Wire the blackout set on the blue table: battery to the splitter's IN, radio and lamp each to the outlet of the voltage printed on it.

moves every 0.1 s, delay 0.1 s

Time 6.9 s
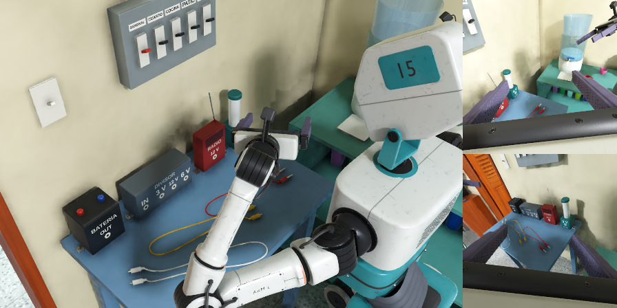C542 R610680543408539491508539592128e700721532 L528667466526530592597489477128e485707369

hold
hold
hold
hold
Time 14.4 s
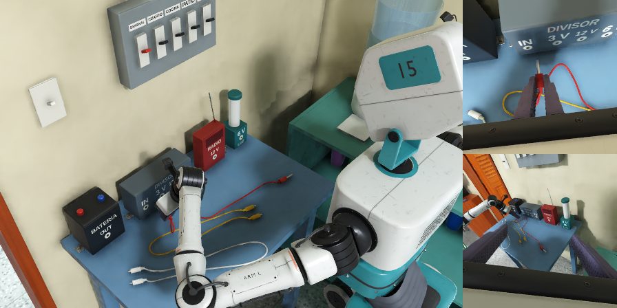C542 R611680542408539491508539592128e700721531 L450766471467590530566500575014e484722379

L489505502
L497501501
hold
hold
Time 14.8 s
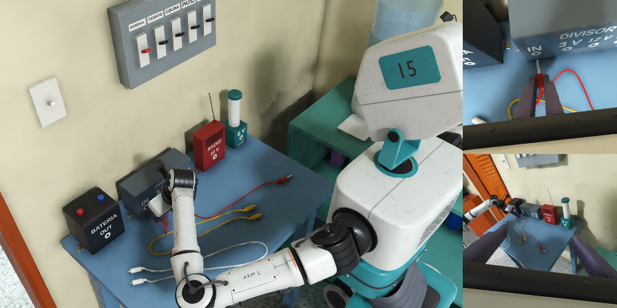C542 R611680542408539491508539592128e700721531 L447767472466589530566500575014e484722380

hold
hold
L496501503
L493502505
L493502506499500500500
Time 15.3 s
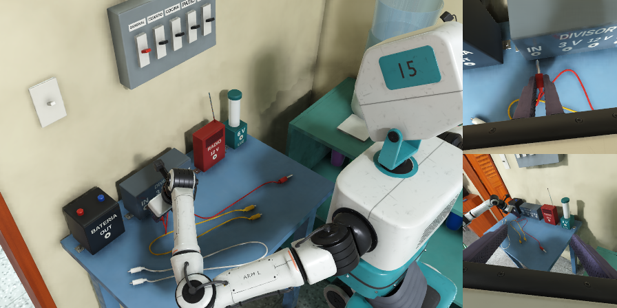C542 R611680542408539491508539592128e700721531 L446767472466589530566500575014e484723381

L494500505
L494499505
L495500504
L497500503501500501500
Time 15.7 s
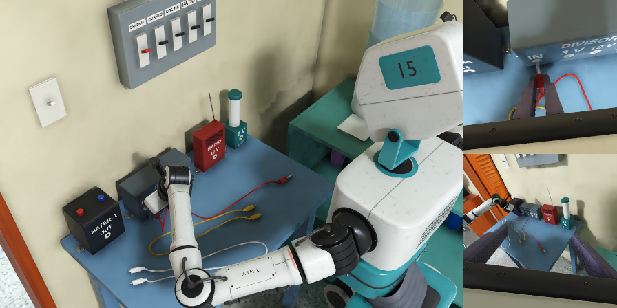C542 R611680542408539491508539592128e700721531 L443767475466590529566501575014e483723384

hold
hold
L495500504
L491500508
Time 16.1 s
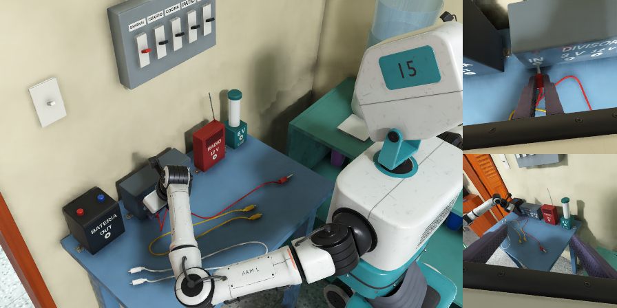C542 R611680542408539491508539592128e700721531 L442768475466589529566501575014e483723385

L489500510501500501500
L489500510
L490500509
L490500509
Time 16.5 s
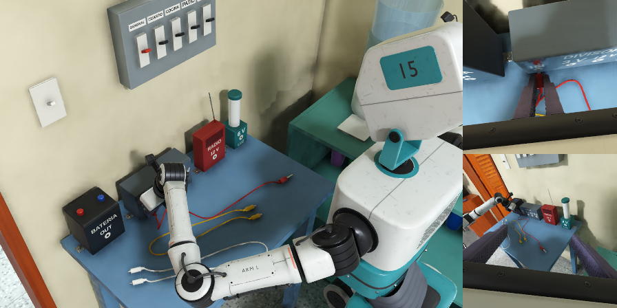C542 R611680541408539491508539592128e700721531 L439768478466590529566501575014e483724389

L493500507
L494500505502500502500
L496500503502500501500
L499500501501500500500
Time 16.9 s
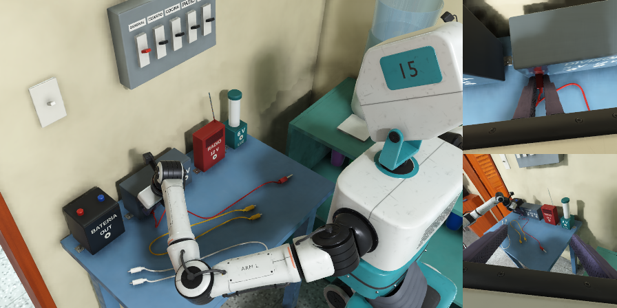C542 R611680541408539491508539592128e700721531 L438768479466589529566501576014e483724389

L500500500500500500500
L501499499
hold
hold
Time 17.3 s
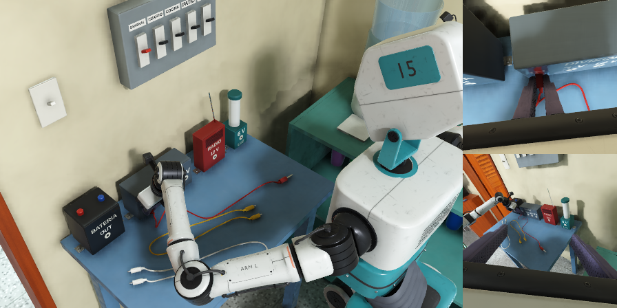C542 R611680542408539491508539592128e700721531 L438768479466589529566500576014e483724389

hold
L501499499500500500515
hold
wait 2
L501500499
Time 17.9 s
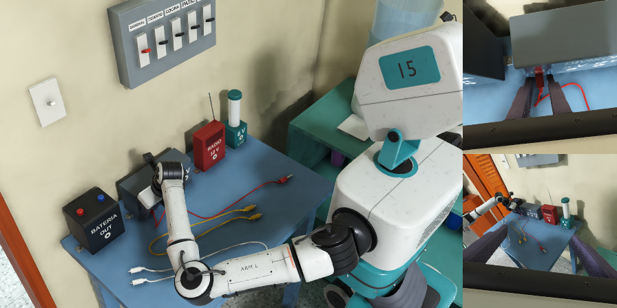C542 R611680542408539491508539592128e700721531 L438767478466589529566500576029e483723389

hold
hold
hold
L507489499
L517479499500501500500
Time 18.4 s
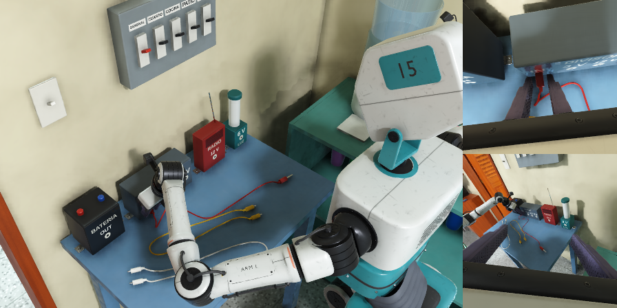C542 R611680542408539491508539592128e700721531 L439767478466590529565500576029e483723388

L528474504500505500500
L536475510499510500500
L541480514499515499500
L542484517500520499500
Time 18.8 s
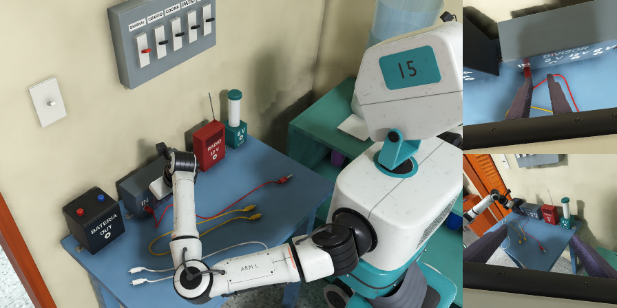C542 R611680542408539491508539592128e700721531 L453756481469590532573501568029e482720389

L541487518500523499500
L541490518500524499500
L540492518500524500500
L539494518500524500500
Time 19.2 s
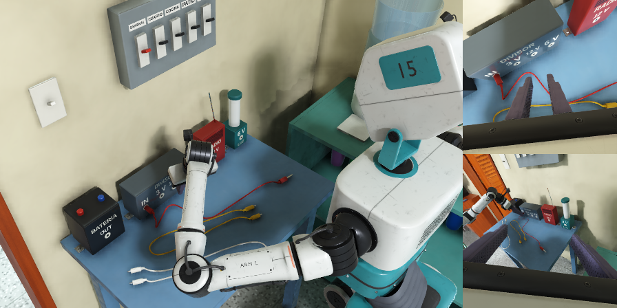C542 R611680542408539491508539592128e700721531 L471751489483590541592501538029e482720393

L539496517500525499500
L539497516500525499500
L539499516501525499500
L539502516501525499503
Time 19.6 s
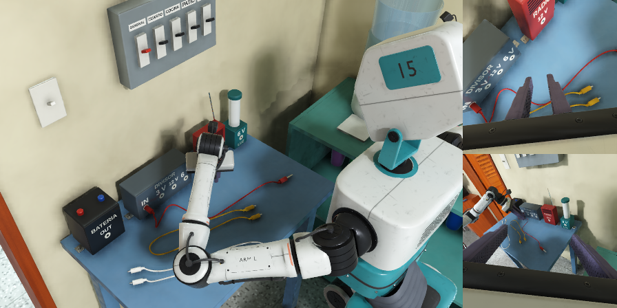C542 R611680542408539491508539592128e700721531 L489749496499590544600500501029e482721400

L539504515500525500500
L538505515500525500500
L538507515500524499500
L539509515500524499503
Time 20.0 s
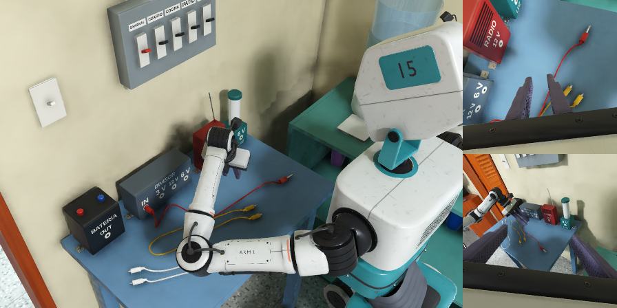C542 R611680542408539491508539592128e700721531 L506751503516590541593500463032e483723410

L539510515500524500500
L540512514500523500500
L540514515501522500500
L539516515501520499500
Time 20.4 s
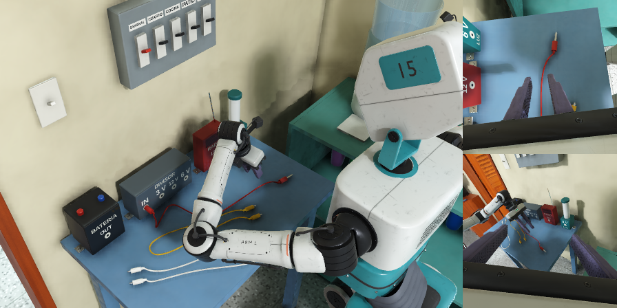C542 R611680542408539491508539592128e700721531 L524756510530590532573500432032e487725423

L535518514500514499500
L529519513500508500500
L521518510501504500500
L514515507
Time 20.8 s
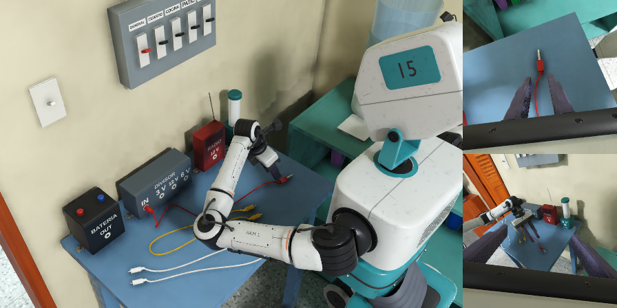C542 R611680542408539491508539592128e700721531 L538764516537589526558500419032e492729431

L507509504
hold
hold
hold
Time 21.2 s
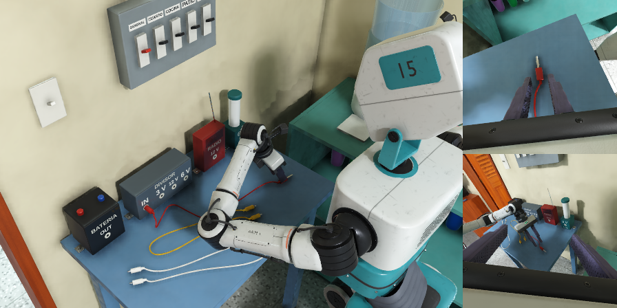C542 R611680542408539491508539592128e700721531 L541767517537589526558500419032e493730432

L504509503500499500500
L508517507500498500500
L509519507
L507516505
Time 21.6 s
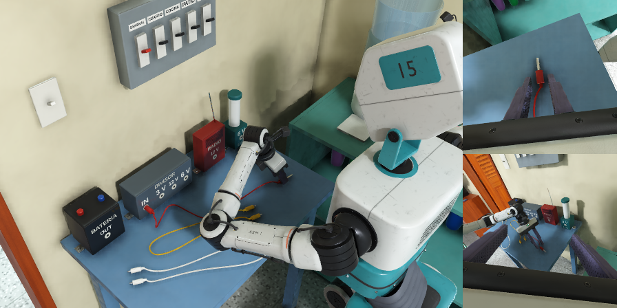C542 R611680542408539491508539592128e700721531 L544773520536589527560500420032e495733433

L504509503
hold
hold
L500500500500500501468
hold
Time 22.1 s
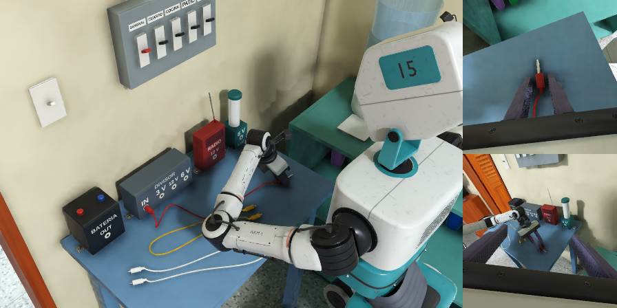C542 R611680542408539491508539592128e700721531 L545775520536589527560500420032e496734434

L500500500500500500500
hold
hold
hold
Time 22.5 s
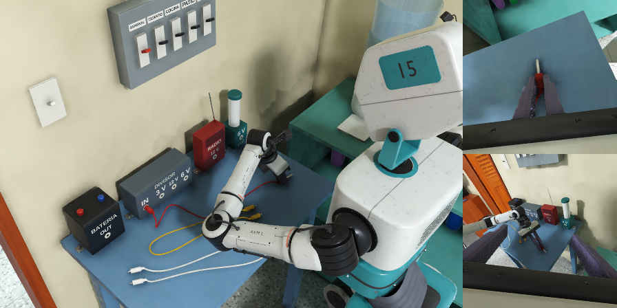C542 R611680542408539491508539592128e700721531 L545775520536589527560500420014e496734434

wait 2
L494488497
L485477492
L471475486500497500500
L459480481500493500500
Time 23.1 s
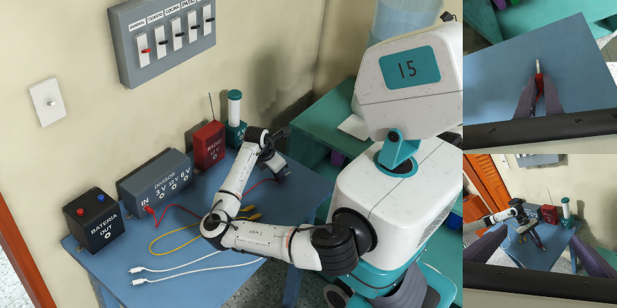C542 R611680542408539491508539592128e700721531 L540769518535589528560501420014e492730430

L453485479500488499500
L451489478499484500500
L452492478499481500500
L453494479500479500500
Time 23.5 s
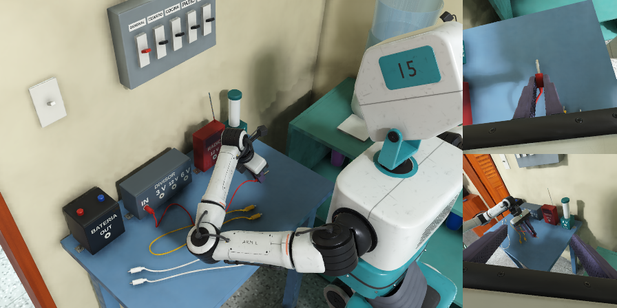C542 R611680542408539491508539592128e700721531 L519762508529589534576500435014e485727414

L453496478500478500500
L454496477500478500500
L456497477500477500500
L457498476500477500500
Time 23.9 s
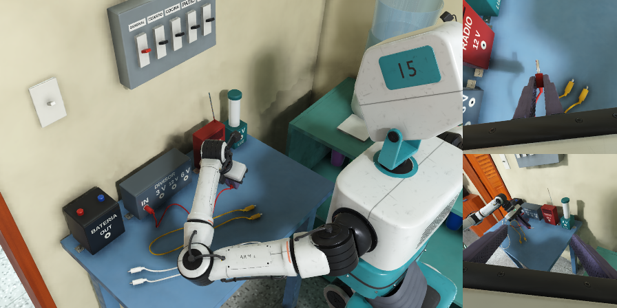C542 R611680542408539491508539592128e700721531 L498760498516589543593500464014e483725397

L457498475500477501500
L457498474499476501500
L458500473499476500500
L459500471500476500500
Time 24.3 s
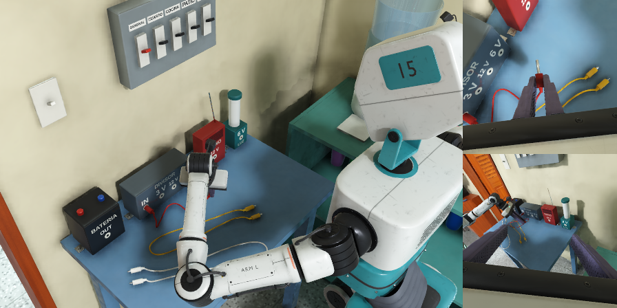C542 R611680542408539491508539592128e700721531 L479760487500589545600500500014e483722383

L460500469500477500500
L461501468500477501500
L461503467500477501500
L462503465500477500500
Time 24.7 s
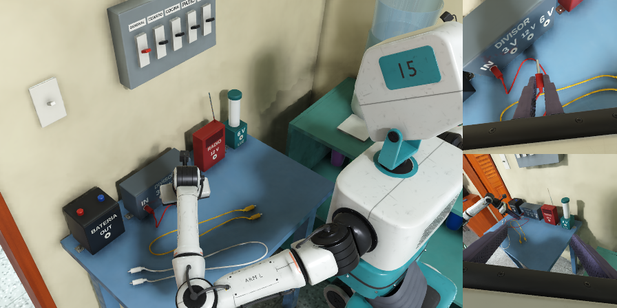C542 R611680542408539491508539592128e700721531 L461760473483589543593501536014e486719371

L461503463500478500500
L461504463500479501500
L461505462500480500500
L460506463500483500500
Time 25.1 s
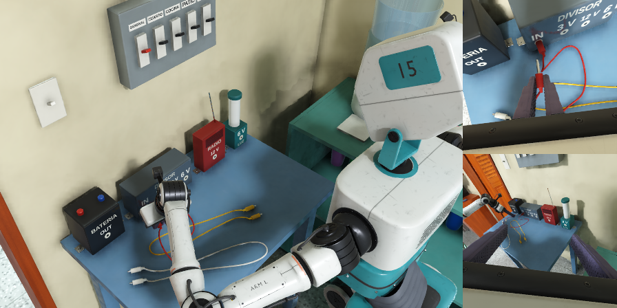C542 R611680542408539491508539592128e700721531 L444762457470589535576500565014e489715363

L462507469499488501500
L465507476499494501500
L471507487
L479507497500499500500
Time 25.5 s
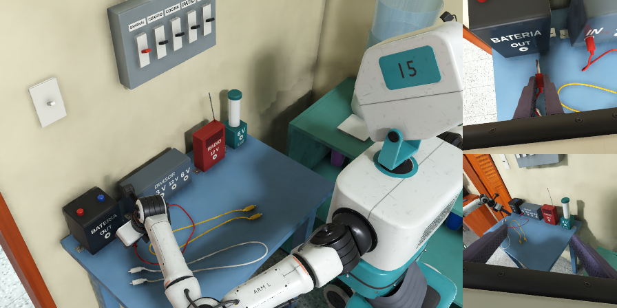C542 R611680542408539491508539592128e700721531 L427765444465589530566501575014e490714361

L489505501
hold
hold
L500500500
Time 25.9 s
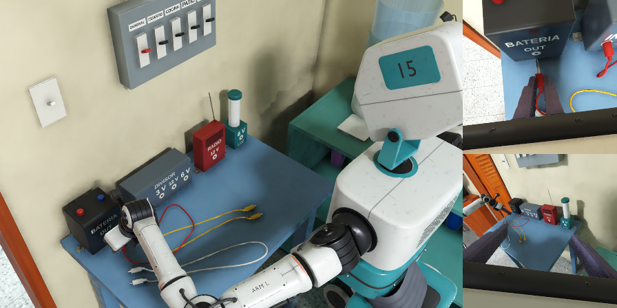C542 R611680542408539491508539592128e700721531 L423766444465589529565501576014e489716363

hold
L498501502
L496501503500501500500
L495502504
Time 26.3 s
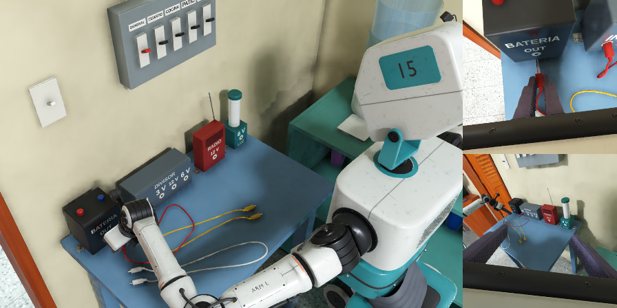C542 R611680542408539491508539592128e700721531 L422767445465589529566501575014e489716364

L496501504
L496501504
L495500504
L495500505
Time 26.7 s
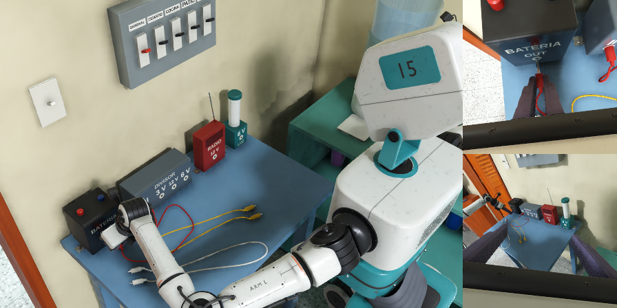C542 R611680542408539491508539592128e700721531 L420767446466589530566500575014e488717367

L495499505
L497499503501500501500
hold
hold
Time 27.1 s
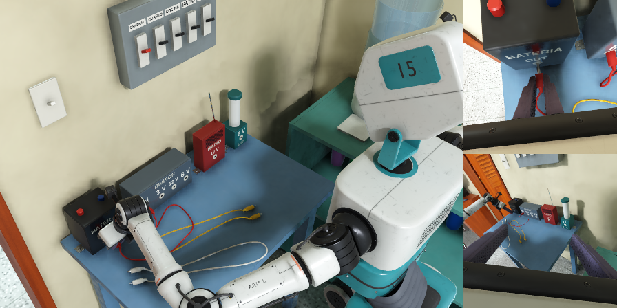C542 R611680542408539491508539592128e700721531 L419768448465589530566500575014e487718368

L495499505
L490499509
L489499510
L490499509502500502500
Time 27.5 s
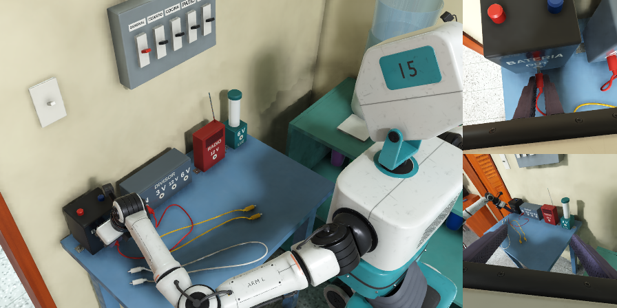C542 R611680542408539491508539592128e700721531 L417767449467590529566500575014e486719372

L490499509
L489499509
L491499508
hold
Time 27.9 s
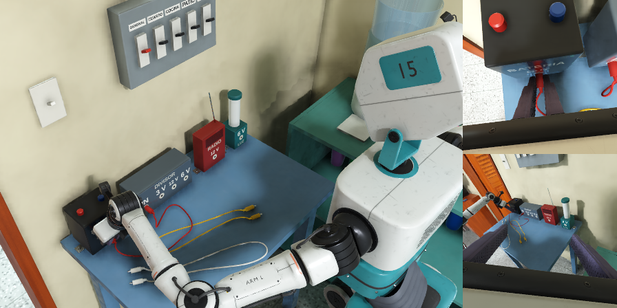C542 R611680542408539491508539592128e700721531 L414767451466589530566500575014e485720375

L496499503
L499499501501500501500
L500499500
L501499500500500501500
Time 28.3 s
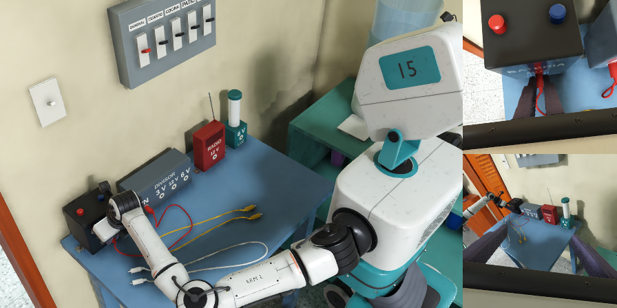C542 R611680542408539491508539592128e700721531 L414767451466589530566500575014e485720374

hold
L501499500
hold
hold
L501499499500501500516
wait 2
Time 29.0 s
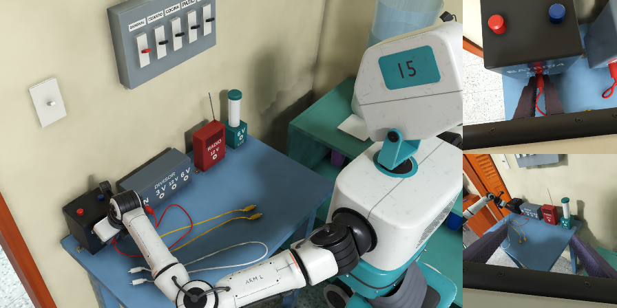C542 R611680542408539491508539592128e700721531 L414767451466589529566501575014e485720374

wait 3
L500500500
hold
hold
L508489499
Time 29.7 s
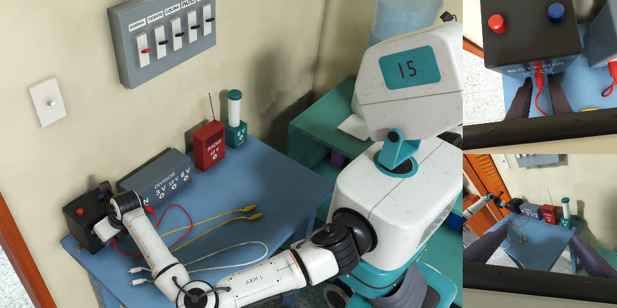C542 R611680542408539491508539592128e700721531 L415767451466589530566501575030e485719374

L518479499
L529477503500506500500
L537482510500513499500
L540488514500519499500
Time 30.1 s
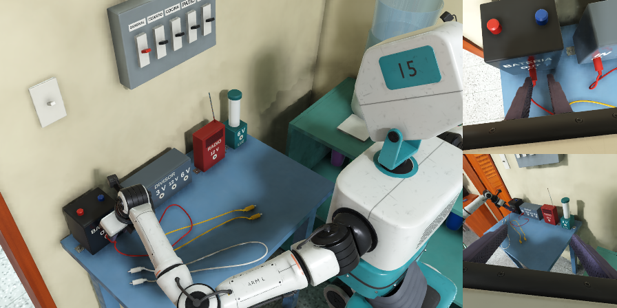C542 R611680542408539491508539592128e700721531 L425759452467589532571501570030e486716369

L541491516500523499500
L540494517500525499500
L538496517500526499500
L537498517500526499500
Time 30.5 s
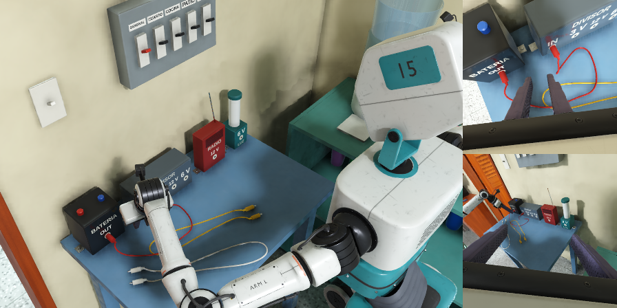C542 R611680542408539491508539592128e700721531 L442755459480589541591501542030e487715367

L536498516500527499500
L536499515500527499500
L535499514500526500500
L535500515501526500500
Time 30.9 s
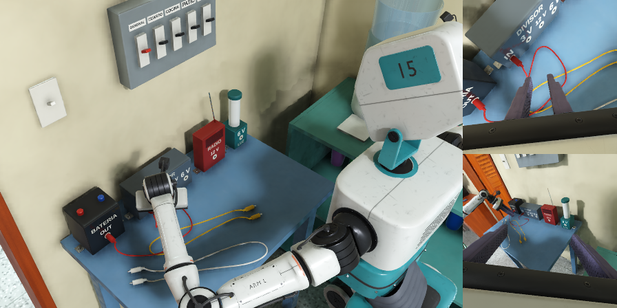C542 R611680542408539491508539592128e700721531 L458755466499589545600500502030e486717370

L534501514500527499500
L534502513500527499500
L535502513500526499500
L535503513500526500500
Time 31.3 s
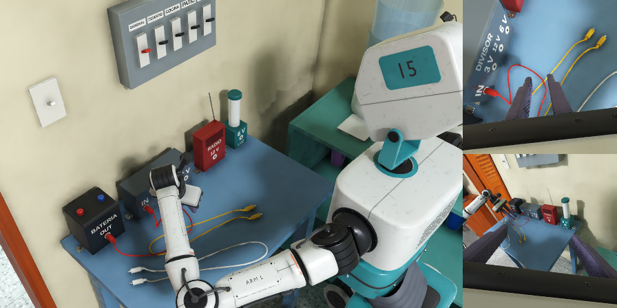C542 R611680542408539491508539592128e700721531 L474755472517589542592500462030e484720378

L535504513500526500500
L536505513500526500500
L537506513500525500500
L538508513500524499500
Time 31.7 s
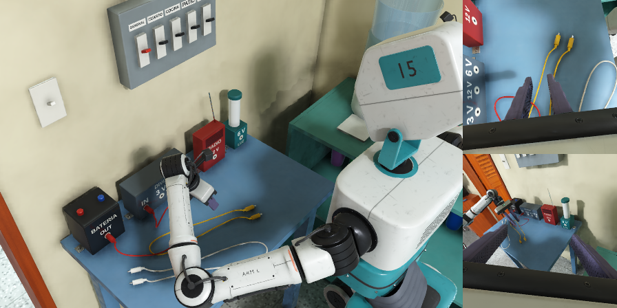C542 R611680542408539491508539592128e700721531 L490757478532589532570501428030e483724389

L537510513500522499500
L534512513500517500500
L530514512500511500500
L523515509500505500500
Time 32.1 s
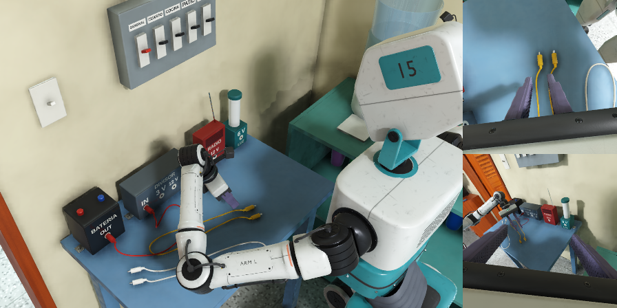C542 R611680542408539491508539592128e700721531 L506762484540589521545500411030e484727400

L515515506
L507509504
hold
L500500500
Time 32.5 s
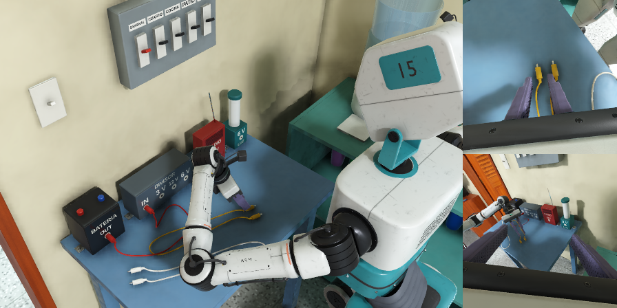C542 R611680542408539491508539592128e700721531 L511767486541589520543500410030e484730402

hold
L501501500
L504506502
L507511504500499500500
L508514505
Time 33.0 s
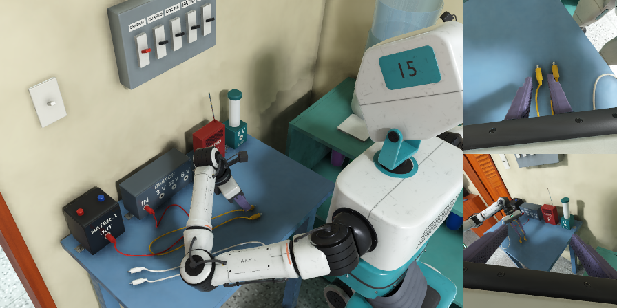C542 R611680542408539491508539592128e700721531 L513769487541589520544500410030e485731402

L507514505500499500500
L506513504
L505510502
L503505501
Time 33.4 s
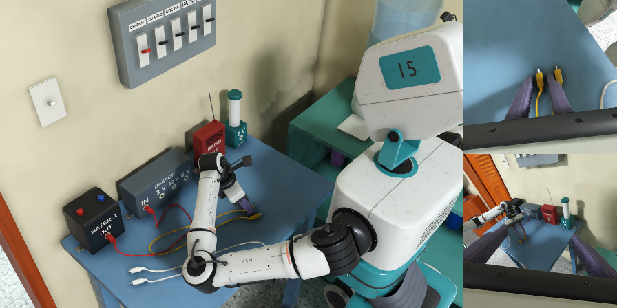C542 R611680542408539491508539592128e700721531 L516775489541589520544500410030e486734403

hold
hold
L500500500500500500470
hold
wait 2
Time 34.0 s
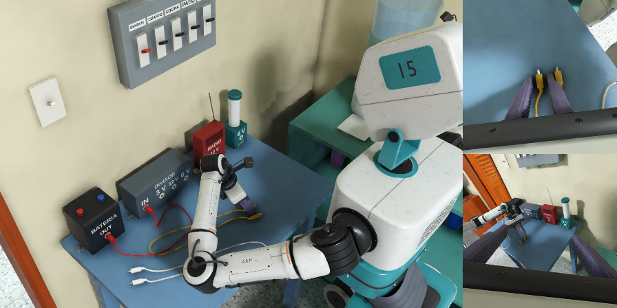C542 R611680542408539491508539592128e700721531 L516775489541589520544500410026e486734403

hold
hold
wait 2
L499488502500498500500
L498476506500495500500
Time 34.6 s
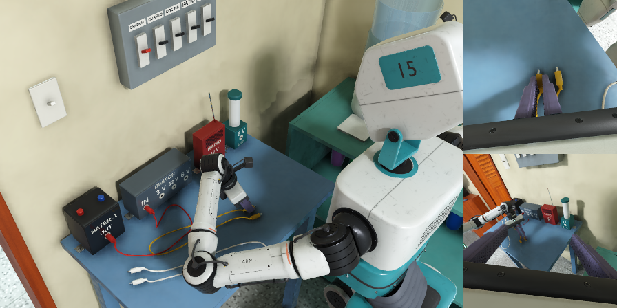C542 R611680542408539491508539592128e700721531 L516775489541589520545500411011e486733403

L496474512500487500500
L495479517500478500500
L493483521501474500500
L492488523501472500500
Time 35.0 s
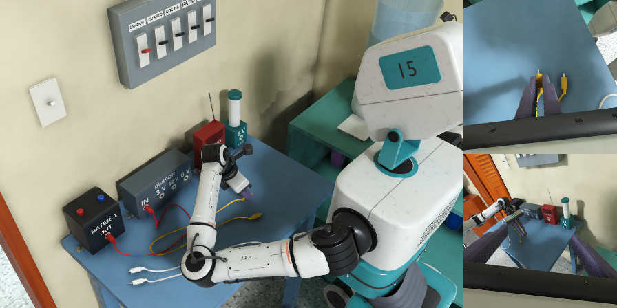C542 R611680542408539491508539592128e700721531 L514764495534589530566500425011e485730405

L492491522500471499500
L492494522500471500500
L491496522501471500500
L491496521501471500500
